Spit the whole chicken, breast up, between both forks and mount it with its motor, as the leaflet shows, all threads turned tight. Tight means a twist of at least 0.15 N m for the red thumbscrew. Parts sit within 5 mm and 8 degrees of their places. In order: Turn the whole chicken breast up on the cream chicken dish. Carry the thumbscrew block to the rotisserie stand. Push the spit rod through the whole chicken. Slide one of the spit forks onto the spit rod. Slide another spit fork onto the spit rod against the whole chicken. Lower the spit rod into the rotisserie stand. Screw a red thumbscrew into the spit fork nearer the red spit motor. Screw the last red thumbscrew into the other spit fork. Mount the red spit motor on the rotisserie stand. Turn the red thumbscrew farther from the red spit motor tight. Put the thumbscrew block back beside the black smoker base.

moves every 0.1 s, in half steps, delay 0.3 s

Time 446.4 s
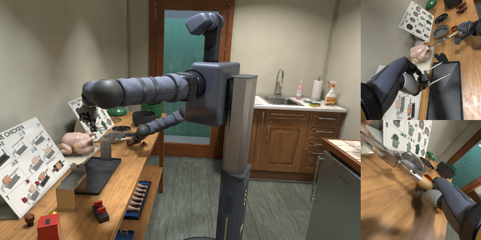C515 R428651623484595528461468586000t541577594i520540566m507538566r490534561l480533560e512596635 L400593535501600500552500415007t515469624i515439625m507455563r490457556l478458551e446535443

R500496500
R502498500
hold
hold
R485498493496500502500
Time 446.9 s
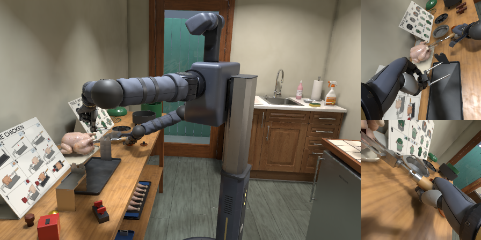C515 R424651622484595528461468586000t541577594i520540566m507538566r490534561l480533560e508595631 L400593535501600500552500415007t515469624i515439625m507455563r490457556l478458551e446535443

R471498487494498503500
R464498486
R465498488
R467498489e467478477
R471496489e466474481
R481496494e479484488
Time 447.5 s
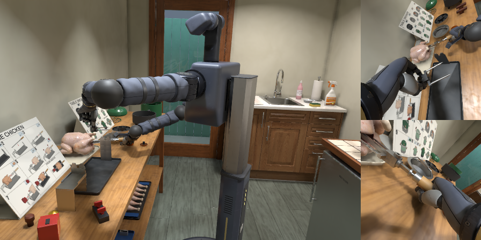C515 R418652620484595525460470587000t541577594i520540566m507538566r490534561l480533560e504594627 L400593535501600500552500415007t515469624i515439625m507455563r490457556l478458551e446535443

hold
hold
R502496500
hold
Lt506462482i508538479
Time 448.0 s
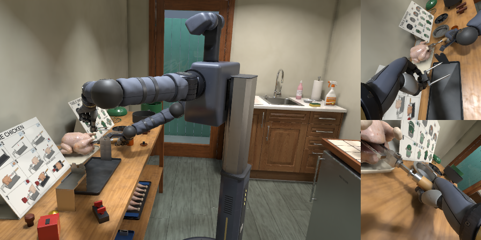C515 R412652618484595526460470587000t541577594i520540566m507538566r490534561l480533560e498589622 L400593535501600500552500415007t515469624i515439625m507455563r490457556l478458551e446535443

R500498500
R500498502500500504500
R498498504503500506500
R498496504
R500492502500498504500
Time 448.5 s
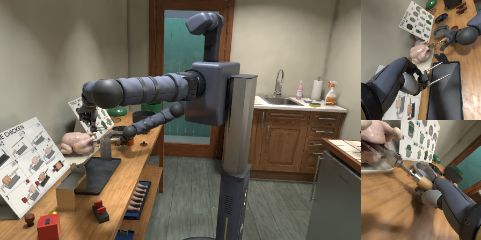C515 R412652618484595526460470587000t541577594i520540566m507538566r490534561l480533560e498589622 L400593535501600500552500415007t515469624i515439625m507455563r490457556l478458551e446535443

R500490500501498506500
R498492500501498512500
R496490500502498516500
R496488500504496520500
R496484498504494524500t497506492i501502496m498503497r500504498
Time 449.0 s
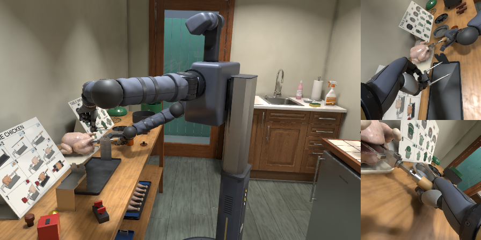C515 R412651619483594528459467585000t541577594i520540566m507538566r490534561l480533560e498589622 L400593535501600500552500415007t515469624i515439625m507455563r490457556l478458551e446535443

R496484498503494526500m497504497r500504499
R498480498501496528500i502501495r500505500l501502496
R498476498501496530500t496506493i503500493m498503496
R502472498499496528500t495507492i503500492m500503496
R506468499497498526500t493508490i504499491m502502495r501503497
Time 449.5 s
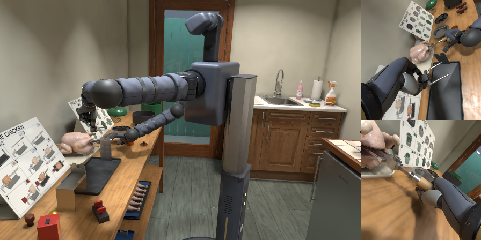C515 R410650620472590533460458581000t540578591i520540568m505538567r490534562l480533560e499590623 L400593536501600500552500415007t515469624i515439625m507455563r490457556l478458551e446535443

R508466499
R508466501493500525500
R506474499
hold
R504486498491500525500
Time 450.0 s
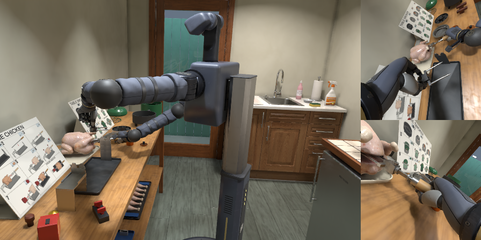C515 R410646620466586537460451578000t537576592i520537569m505536568r491534563l479532559e501591626 L399593536501600500552500415007t515469624i515439625m507455563r490457556l478458551e446535443

hold
Rt500510488i501503497m501504497r499503497
Rr499503496
Rt500510488m501504498
Ri502502496
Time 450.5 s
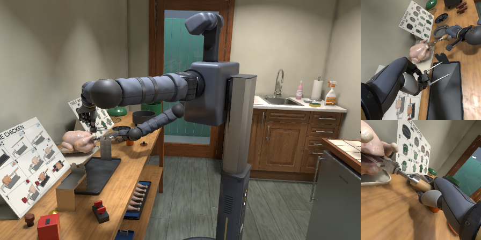C515 R410645620465586537460451577000t537576592i520537569m505536568r491533563l479532559e501590627 L399593536501600500552500415007t515469624i515439625m507455563r490457556l478458551e446535443

R502488498t498510488i503501495m501503497r501503496
R504484498m501503496 L506496497
R512464501e511498533 L507496487500496500500
R521440504489502527500 L506494475500492500500
R527420505 L506492465500488500500
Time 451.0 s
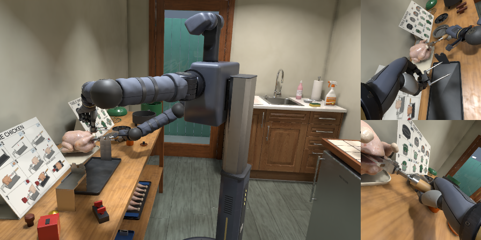C515 R410645620465586537460451577000t539576592i519537570m505536568r490533562l479532559e501590627 L400593536501600500552500415007t515469624i515439625m507455563r490457556l478458551e446535443

R531410507489500529500 L508492457502486502500
R533410509489500529500e526486558 L507494453502486502500
R535410508e524484556 L505494453500484500500
R539414510e527486551 L503494453500484500500
R543418512489500525500e531488551 L503494453500484500500
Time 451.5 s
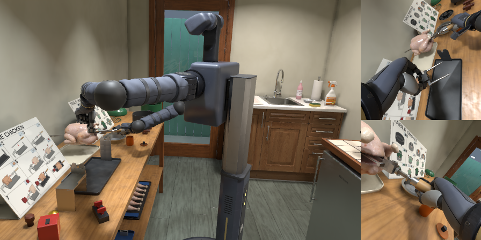C515 R415632622464586536461451578000t539576592i520537570m506536568r491533562l479532559e504587637 L399593529501600501559500419007t515469624i515439625m507455563r490457556l478458551e452535438

R543420508489494525500 L505494451500484500500
R536424500489488525500 L507494451500484500500
R517442486489482525500 L505492453500484500500
R498462476489476525500 L503494453500484500500
R485476473488474523500 L503496451502484500500
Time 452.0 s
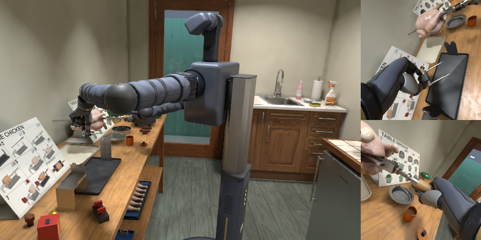C515 R425612625461586534460451578000t539576592i520537570m506536568r491533562l479532558e508581649 L399592516501600501571500429007t515469624i515439625m507455563r490457556l478458551e461536432

R481480474488474521500 L503496451502486500500
R481480476486474522500e514490521 L503494453500486500500
R483480476484474524500 L505492453500484498500
R483480474484474524500 L505492453500484500500
R481480474482474522500 L505494453500484500500
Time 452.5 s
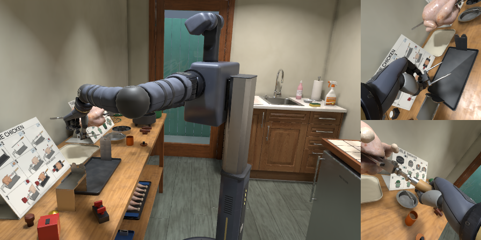C515 R424605620455586524445452568000t539576592i520537570m506536568r491533562l479532558e510577655 L398591503501600503580501441007t515469624i515439625m507455563r490457556l478458551e470537426

R481480476482474520500 L505494453500484500500
R482480478482474518500 L503494453500484500500
R481482476480474518500 L503494453500484500500e529510493
R481482476478474518500 L505494453500484500500
R481480476478474516500 L505494453500484500500
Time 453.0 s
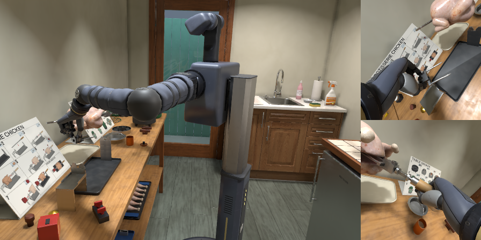C515 R417604613449585512430451552000t539576592i520537570m506536568r491533562l479532558e510573658 L398590490501600503589500454007t515469624i515439625m507455563r490457556l478458551e479538423

R483480476475474515500 L505494453500484500500
R483480476475474515500 L503494453502484500500
R481480476475474515500 L503494455502484500500
R481480476475474513500 L503494455500484500500
R481480474475474511500 L505494453500484500500
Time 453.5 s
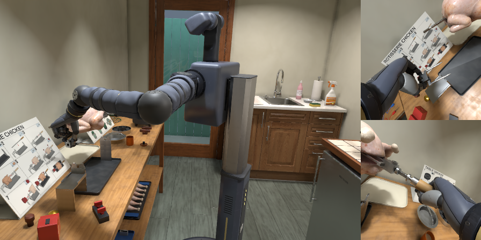C515 R410602606448585498419451534000t539576592i520537570m506536568r491533562l479532558e510569660 L398590477501600504595500468007t515469624i515439625m507455563r490457556l478458551e486539421

R481480474473474509500 L505494453500486500500
R481482474473474507500 L503496455500486500500e516506498
R481486472473474507500 L504502459500484500500e516510498
R481494470472476505500 L504510465500484500500e512504499
R483516468472478503500 L504524478500486502500
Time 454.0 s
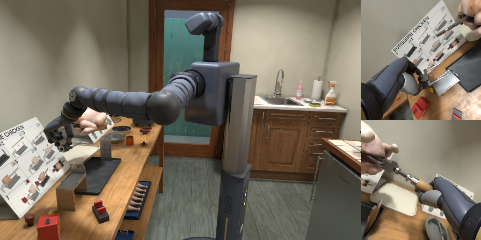C515 R403600599449585485414450513000t539576592i520537570m506536568r491533562l479532558e507564660 L397589464501600505598499482007t515469624i515439625m507455563r490457556l478458551e492539420

R489538467474482503500 L505534493500490502500
R497556468474488503500 L505534508500494500500
R503558472 L503528514
R506544481 L505522514
R507528487474502499500 L507516511
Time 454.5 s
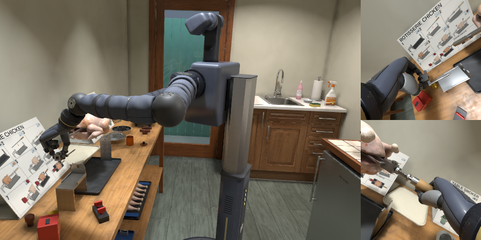C515 R397606591453584474414450495000t540576592i520537570m506536568r491533562l479532558e502562656 L397595457500600505600500495007t515469624i515439625m507455563r490457556l478458551e495540420

R505508491 L505506508
R505492493 L505500506
hold
hold
hold
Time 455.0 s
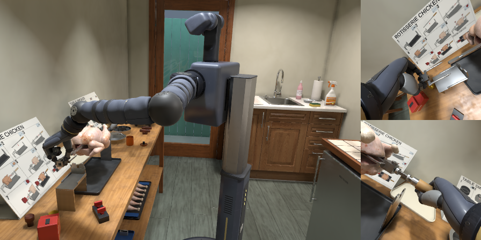C515 R397620586453584473414449492000t539575592i520537570m506536568r491533562l479532558e503575650 L397601460501600505600499496007t515469624i515439625m507455563r490457556l478458551e493539420

hold
hold
L506494499
L508494501
hold
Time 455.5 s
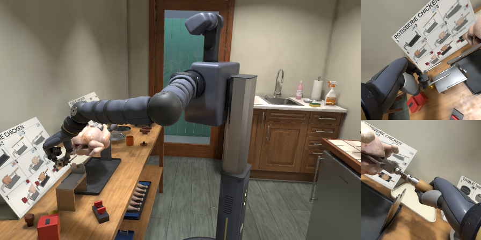C515 R397620586453584473414449493000t539575592i520537570m506536568r491533562l479532558e503575649 L397601460501600505600499496007t515469624i515439625m507455563r490457556l478458551e493539420

hold
hold
R510486497474500501500 L504496518
R514484497474500503500e515512509 L506498536500500502500
Re511508507 L506498544
R508486499e515514505 L505496544498500502500
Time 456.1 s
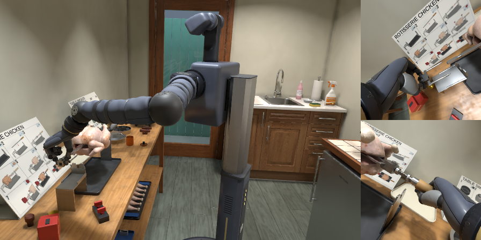C515 R397620586453584472414449493000t539575592i520537570m506536568r491533562l479532558e503575649 L398601460501600505600499496007t515469624i515439625m507455563r490457556l478458551e493539420

R508488499474500499500e516520502 L504496538498500502500
Re514520501 L503498532
Re514518501 L504498518
Re512518501 L505496508
Re512518501
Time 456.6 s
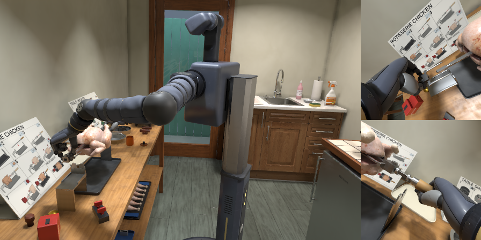C515 R398619586451583472415447492000t539575592i520537570m506536568r491533562l479532558e504574650 L398601470499600504600501496007t515469624i515439625m507455563r490457556l478458551e488539421

Re512518501
Re514518501 L504496502
R504486500e514518501
Re512518501
Re512518501
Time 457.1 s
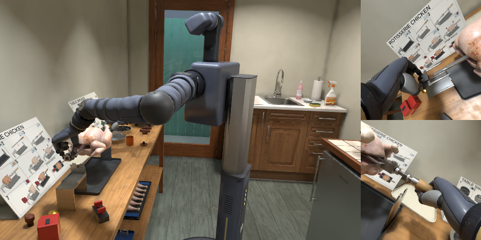C515 R398620586451583472416447492000t539575592i520537570m506536568r491533562l479532558e504574650 L398601473499600505600501496007t515469624i515439625m507455563r490457556l478458551e487539421

Re512518501
Re514518501 L506496501500500502500
Re512518501 L507498505
R506486499e514518503 L507498509500500502500
Re514518503 L505498512
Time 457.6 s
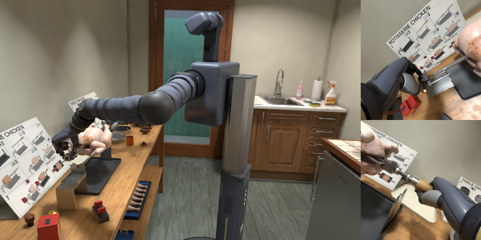C515 R398620586451583472416447492000t539575592i520537570m506536568r491533562l479532558e504575650 L398601473499600505600501496007t515469624i515439625m507455563r490457556l478458551e487539421

Re514516503 L505498512500500502500
Re514516503 L507498511
Re514518501 L507498513500500502500
Re512518501 L505498514
Re514518503 L505498512
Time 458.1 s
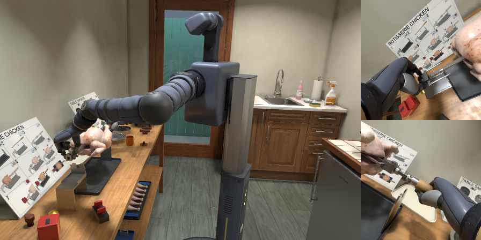C515 R398619586451583472416447492000t539575592i520537570m506536568r491533562l479532558e504575650 L398602475498600505600502496007t515469624i515439625m507455563r490457556l478458551e486539421

Re512518501 L505498512
Re514518501 L503496512
Re514518501 L503496512
Re514518503 L505496512
Re514518503
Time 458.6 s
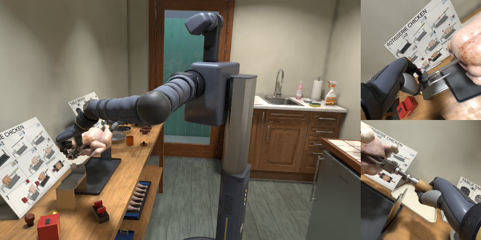C515 R398620586451583472416447492000t539575592i520537570m506536568r491533562l479532558e504574650 L399602478497600505600503496007t515469624i515439625m507455563r490457556l478458551e485539422

Re512518501 L505496506
Re514518501
Re514518501
Re512518501
Re512518501
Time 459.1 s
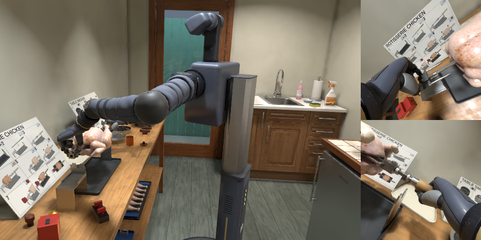C515 R398619586451583472416447492000t539575592i520537570m506536568r491533562l479532558e504575650 L399602480497600505600503496007t515469624i515439625m507455563r490457556l478458551e483539422

Re512518501
Re512518501
Re512518501
Re512518501 L505496514
Re514518501 L505496532
Re514518501 L506498536
Re512518501 L505498532
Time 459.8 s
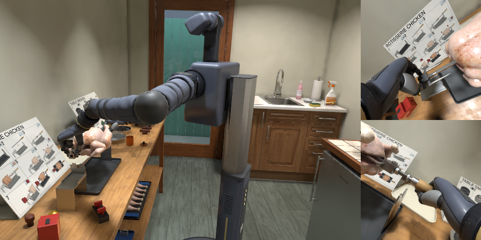C515 R398620585451583472416447492000t539575592i520537570m506536568r491533562l479532558e504575650 L399602480497600505600503496007t515469624i515439625m507455563r490457556l478458551e483539422

Re512518501 L504498522
Re512516501
Re512516501
Re514518503
Re514518503
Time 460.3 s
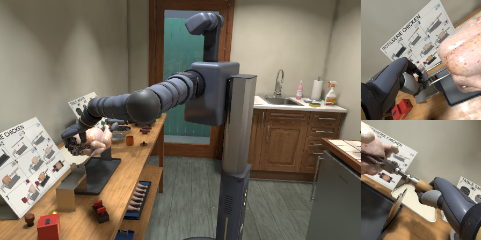C515 R398620586451583472416447492000t539575592i520537570m506536568r491533562l479532558e504575650 L399602488497600505600503496007t515469624i515439625m507455563r490457556l478458551e477539424

Re514518503
Re512518501
Re514518501 L504496504
Re514518501 L505496508
Re514518503 L505498512
Re512518501 L505498512
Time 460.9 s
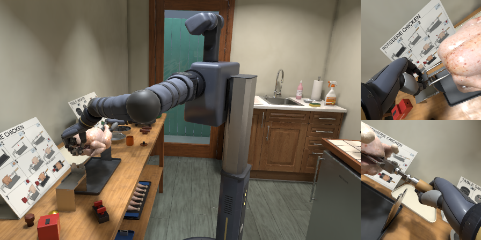C515 R398620586451583472416447492000t539575592i520537570m506536568r491533562l479532558e504575650 L399602488497600505600503496007t515469624i515439625m507455563r490457556l478458551e477539424

Re514518501 L505496514
Re514518501 L505496512
Re512518501 L505496512
Re512518501 L505496512
Re512518501 L503496512
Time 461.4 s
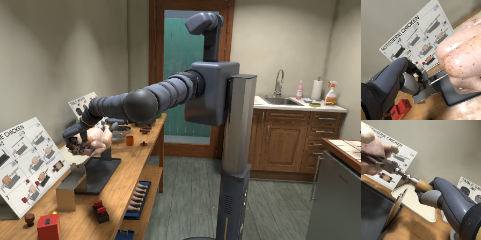C515 R398619586451583472416447492000t539575592i520537570m506536568r491533562l479532558e504574650 L399602490497600505600503496007t516469624i515439625m507455563r490457556l478458551e475539425

Re512518501 L503496512
Re512516501 L505496514
Re512516501 L505496514
Re512518501 L505496512
Re512518501 L505498510
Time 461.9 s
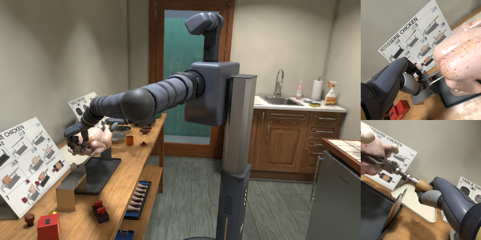C515 R398620586451583472416447492000t539575592i520537570m506536568r491533562l479532558e504575650 L399603493497600505600503496007t516469624i515439625m507455563r490457556l478458551e473539425

Re512518501 L505496508
Re512518501 L505496506
Re514518501
Re512516501
Re512516501
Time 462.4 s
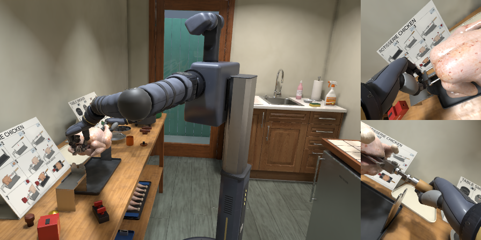C515 R398620586451582472416447492000t539575592i520537570m506536568r491533562l479532559e504575650 L399603496497600505600503496007t516469624i515439625m507455563r490457556l478458551e471538426

Re512518501
Re514518501
Re514518501
Re512516501
Re512516503
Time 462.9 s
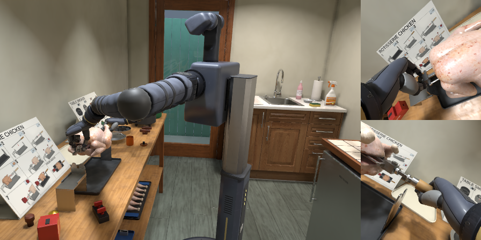C515 R398620586451582472416447492000t539575592i520537570m506536568r491533562l479532559e504575650 L399603496497600505600503496007t516469624i515439625m507455563r490457556l478458551e470538427

Re512516503
Re512518501 L505498510
Re514518501 L506498521
Re514518501 L507498527
Re512518501 L505498530
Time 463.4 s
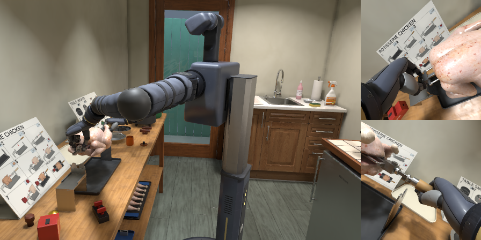C515 R398619585451582472416447492000t539575592i520537570m506536568r491533562l479532559e504575650 L399603496497600505600503496007t516469624i515439625m507455563r490457556l478458551e470538427

Re512518501 L505498530
Re512516501 L505498528
Re512516501 L507496527502502502500
Re512518501 L507498525
Re510518499 L506498517
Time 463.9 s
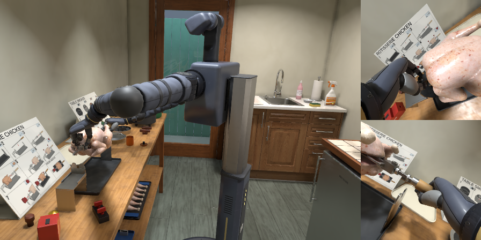C515 R398620586451583472416447492000t539575592i520537570m506536568r491533562l479532559e504575650 L400603503497600505600503496007t515469624i515439625m507455563r490457556l478458551e465538429

Re512516501 L505496510
Re512516501 L505496506
Re512518499
Re512518499
Re512516501
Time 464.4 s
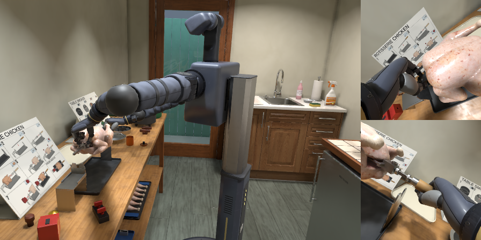C515 R398620586451582472416447492000t539575592i520537570m506536568r491533562l479532559e504575651 L400603507497600505600503496007t514469624i515439625m507455563r490457556l478458551e461537432

Re510516499
Re512516501
Re512518499
Re512518499
R506492495e512520497 L504508502502500500500
R506502497e514526495 L504522502
R508510495478502496500e513530493 L504530502504502498500
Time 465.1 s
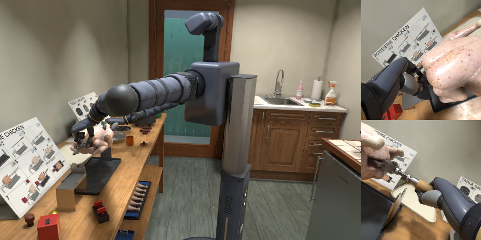C515 R398620586451582472416447492000t539575592i520537570m506536568r491533562l479532559e504575651 L400603507497600505600503496007t514469624i515439625m507455563r490457556l478458551e461537432

R505510493478502496500e513530491 L502530500
R505508493478500498500e513528491 L502528500504500500500
R506504495478500498500e513524493 L504524502
R508498497e514522497 L504514502
Re514520499 L504504502
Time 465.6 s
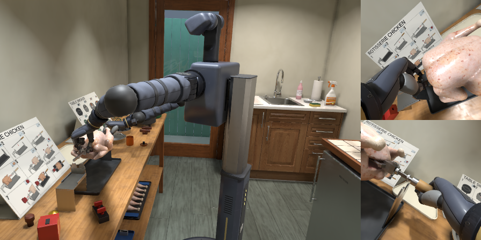C515 R398625586451583474415448491000t539575592i520537570m506536568r491533562l479532559e504577649 L400610507498600507600502495007t514469624i515439625m507455563r490457556l478458551e460538432

Re512516501 L504498502
Re512516501
Re512516501
Re512516501 Lt507462482
Re512516501
Re512516501
